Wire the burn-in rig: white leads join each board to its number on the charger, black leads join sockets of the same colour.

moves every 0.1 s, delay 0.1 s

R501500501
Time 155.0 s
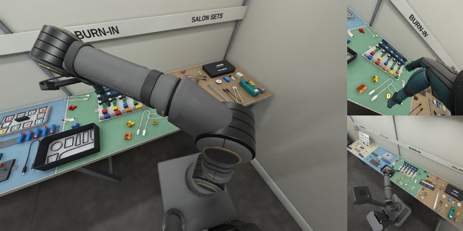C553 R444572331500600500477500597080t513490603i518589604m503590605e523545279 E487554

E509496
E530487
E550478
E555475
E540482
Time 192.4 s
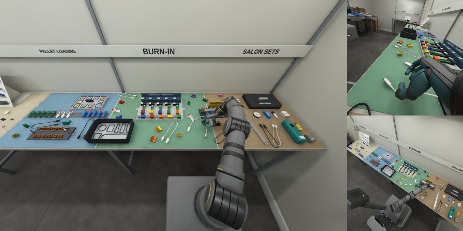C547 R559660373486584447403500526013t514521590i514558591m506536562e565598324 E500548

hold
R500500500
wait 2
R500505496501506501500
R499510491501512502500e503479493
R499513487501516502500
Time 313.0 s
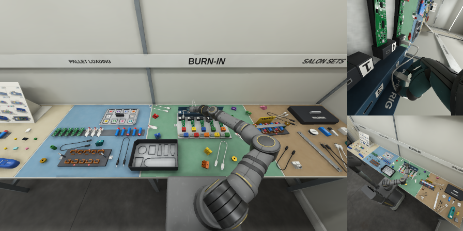C547 R536656415499555584400497501004t515526590i516549591m506538553e590607307 E500548

R500499493
R500500494
R500500496
hold
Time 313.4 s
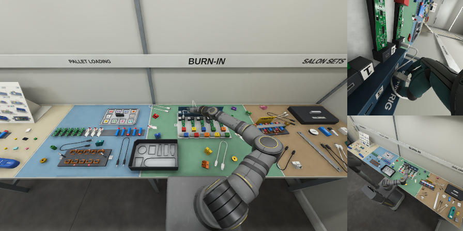C547 R536656413499555584400497501004t515526590i516549591m506538553e591606306 E500548

hold
hold
R500492502497500500500
R500483504493499499500
R500474506488499498500
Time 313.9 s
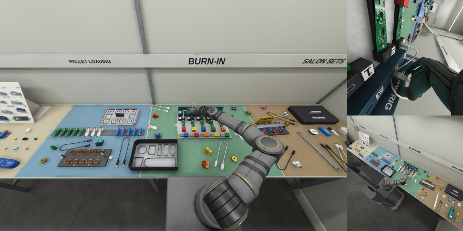C547 R536656412499555583400497501004t515526590i516549591m506538553e591605306 E500548

R499469507484499497500
R499464507483500498500
R499462508485500498500
R500464512490500499500
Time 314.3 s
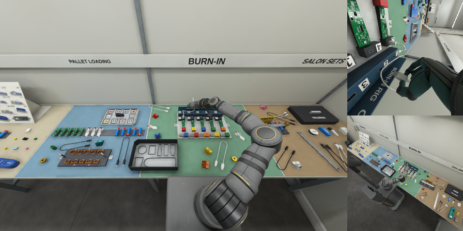C547 R536646414500569573400500500004t515526590i516549591m506538553e584592310 E500548

R500469517494499500500
R499479525
R499490531
R499503533
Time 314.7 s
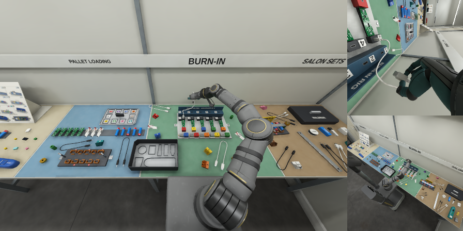C547 R536635420500576566400500500004t515526590i516549591m506538553e576589315 E500548

R499513530500500500500
R500520521
R500522512
R501516504
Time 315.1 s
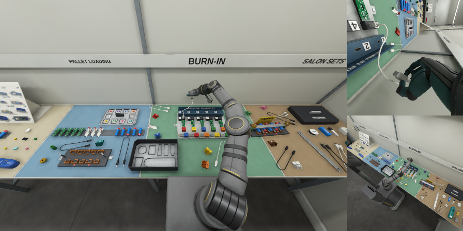C547 R535638430499576565400500499004t515526590i516549591m506538553e565598324 E500548

R501507501
hold
hold
hold
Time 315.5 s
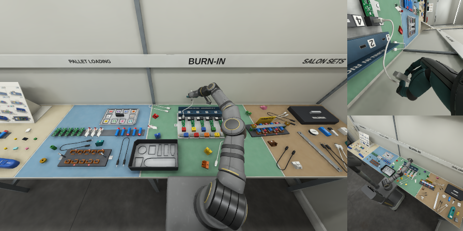C547 R535642431500576565400500499004t515526590i516549591m506538553e564601325 E500548

R501502493
R501505485
R501506476
R501504472
R501503470503500500500
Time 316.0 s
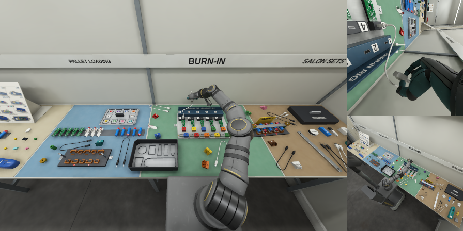C547 R536644427500575566400500500004t515526590i516549591m506538553e570597321 E500548

R501505470505500500500
R501511473508500500500
R501516479508500501500
R501521488508500501500
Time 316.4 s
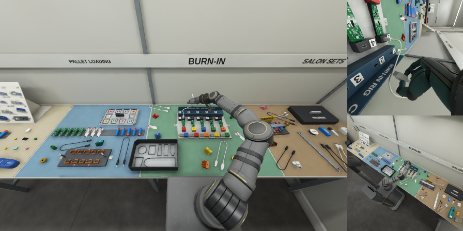C547 R536646417500572570400500500004t515526590i516549591m506538553e581592313 E500548

R500520496506500500500
R500518500
R499513502
R500508502
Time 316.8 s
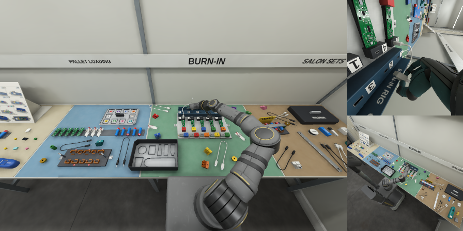C547 R536653414500566575400500500004t515526590i516549591m506538553e586596310 E500548

hold
hold
R500500500501500500500
hold
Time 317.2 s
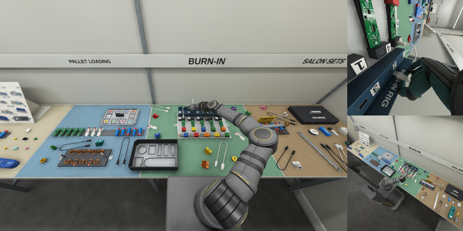C547 R536655415500566575400500500004t515526590i516549591m506538553e585598310 E500548

hold
hold
R500501498505499501500
R500502497511499501500
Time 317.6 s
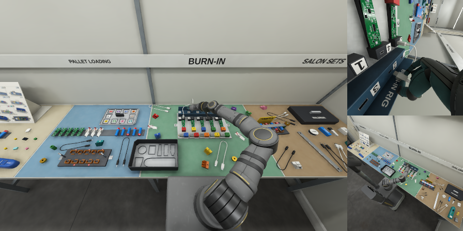C547 R536655415500565576400500500004t515526590i516549591m506538553e586598310 E500548

R500502496515500501500
R500502497516500501500
R500502498512500501500
R500503499
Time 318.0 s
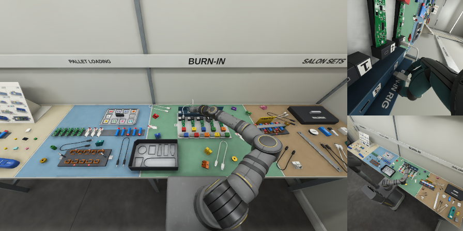C547 R536655414499551586400499499004t515526590i516549591m506538553e591605307 E500548

hold
R500502500
hold
hold
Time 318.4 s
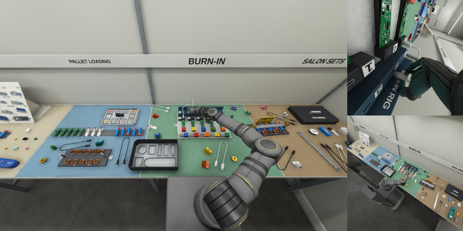C547 R536656414499548588400498499004t515526590i516549591m506538553e592609305 E500548

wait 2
R500500500
R500502500
R500504499
R500504498
R500502497
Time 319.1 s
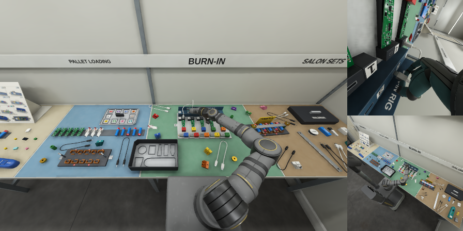C547 R536657414499548588400498499004t515526590i516549591m506538553e592610305 E500548

R500502498500501500500
R501503499500502501500
R501504499500504502500
R501504500500505503500
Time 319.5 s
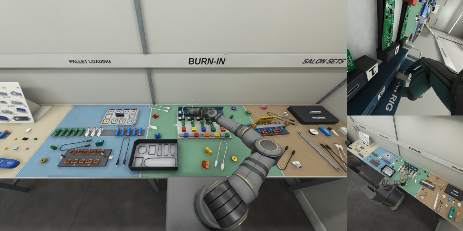C547 R536657413500548588400498501004t514526590i516549591m506538553e593610305 E500548

R501505500500505502500
R501505500500504502500
hold
hold
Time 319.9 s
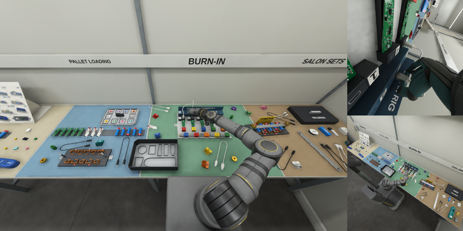C547 R536658413503548588400495506004t513526590i516549591m506538553e593611304 E500548

hold
R501505500500501500500t504522486i504479485
R500506500500502500500t506528480i506475478
R500507500
R500508500499502500500t507528480i507474478
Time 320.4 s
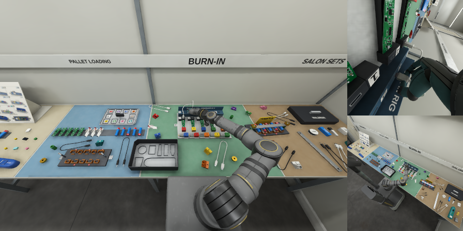C547 R536658413504547588400495508004t512527590i516549591m506538553e593611304 E500548

R500509500499502500500
R500510500499503500500i507474478
R500510500
R500511500499502500500
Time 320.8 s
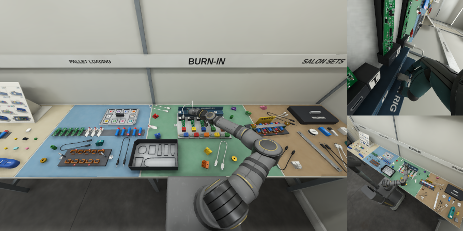C547 R536659413507547588401495511003t511528590i515549591m506538553e593610305 E500548

hold
hold
hold
R500508501
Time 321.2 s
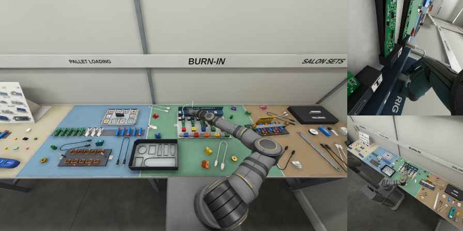C547 R536660413509548587401495513003t511528590i515549591m506538553e592609305 E500548

hold
R501509501
hold
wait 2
R500506500t504515492i503484491
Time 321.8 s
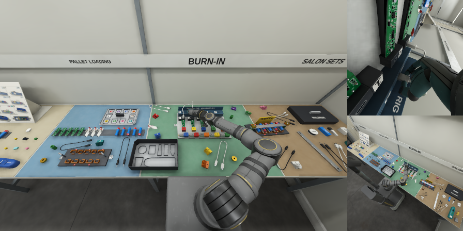C547 R536660413509548587401495512003t511528590i515549591m506538553e592610305 E500548

R500503500t501500500i500499500
R500500500500500500500t500499500i500501500
R500497501t501498500
R500495501t501498499i500501499
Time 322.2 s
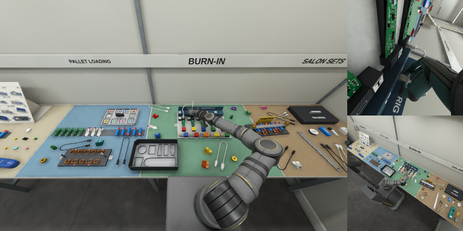C547 R536660412508548587401495512005t510526590i515551592m506538553e592609305 E500548

R500494500t501497500i500502500
R500488494t501494500i499507500m500499503
R499481488t502495500i499507500m500500505
R499472483498500501500t502498500i499504500m500500505
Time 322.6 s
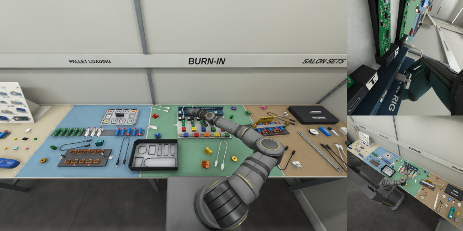C547 R536657411508548587401495512012t511521590i515556592m506537554e593608304 E500548

R498466482494501502500t502500500m499500505
R499465484489501503500m499499504
R498468487483502504500m500499504
R499471488480503505500
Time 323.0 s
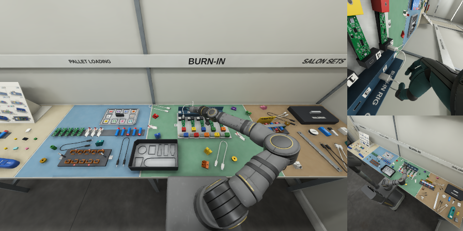C547 R536646405508555583401494514014t513520590i514558592m505537561e593593300 E500548

R500473487479503506500
R502476483479503506500
R504480480479503506500
R505484477479503506500
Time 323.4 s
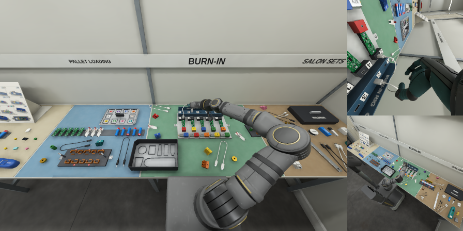C547 R536637399506575566402491520014t514520590i514558592m505536562e585577297 E500548

R505487476479503506500
R506489475479503506500
R506491475479503506500
R507494474478503506500
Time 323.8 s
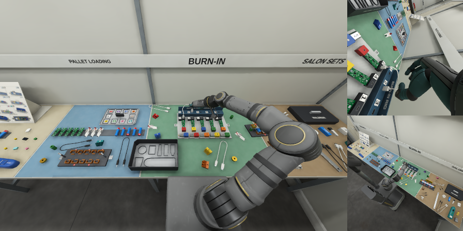C547 R537633390502590544404490526014t514520590i514558592m505536562e580568293 E500548

R507495474478503506500
R508496475479503506500
R507497475479502506500
R507498474479502506500
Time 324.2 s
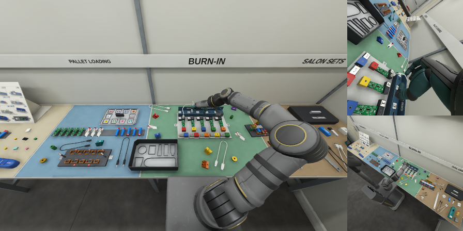C547 R540631380497598520406490532014t514520590i514558592m505536562e578565291 E500548

R507499474478503506500
R508499474478503506500
R508500475479503506500
R508500475479503506500
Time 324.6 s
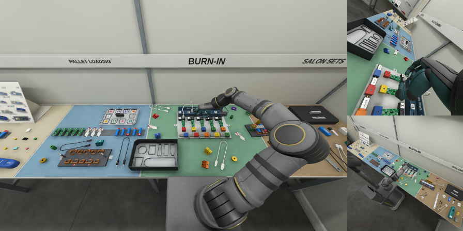C547 R542631369489599493408493538014t514520590i514558592m505536562e577564291 E500548

R508500474479503506500
R507500474479502506500
R508500474479502506500
R507500475479502505500
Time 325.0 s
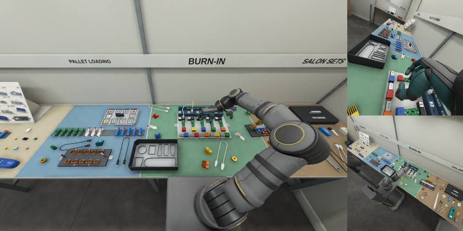C547 R544631359481593469410496543014t514520590i514558592m505536562e578565291 E500548

R507500478481503505500
R504500485487502503500
hold
hold
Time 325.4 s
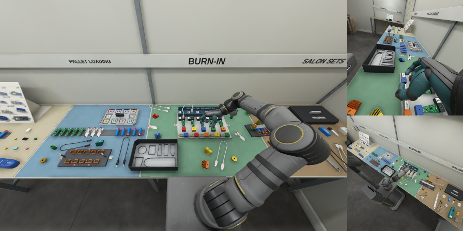C547 R546631352475584452411500546014t514520590i514558592m505536562e580566291 E500548

hold
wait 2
B499499500
B493494500
B482485500
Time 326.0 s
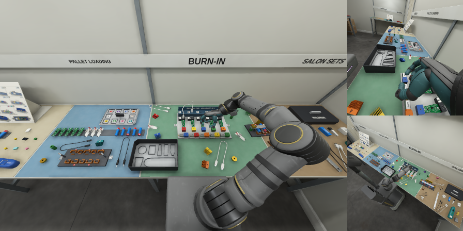C547 R546631351476584451411501546014t514520590i514558592m505536562e580566291 E500548

B471475501
B462467501
B459463501
B460465501
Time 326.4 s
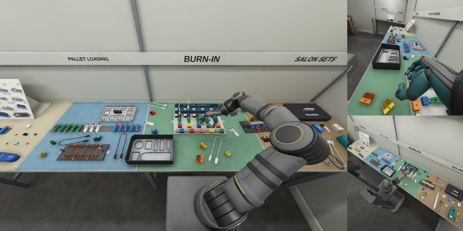C547 R547631351476584451411501546014t514520590i514558592m505536562e580566291 E500548

B466471501
B476480501
B489490500
hold
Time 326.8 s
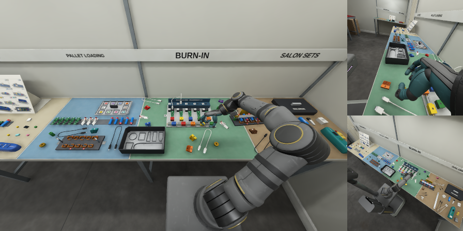C547 R546631352475584451411500546014t514520590i514558592m505536562e579566292 E500548

hold
hold
hold
hold
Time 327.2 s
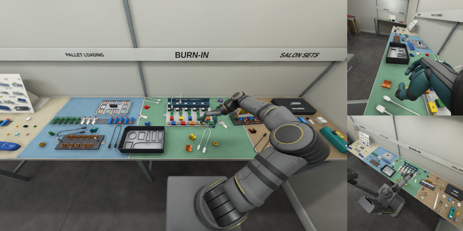C547 R546631351476584451411501546014t514520590i514558592m505536562e580566291 E500548

hold
R500508500
R500517500
R501529500
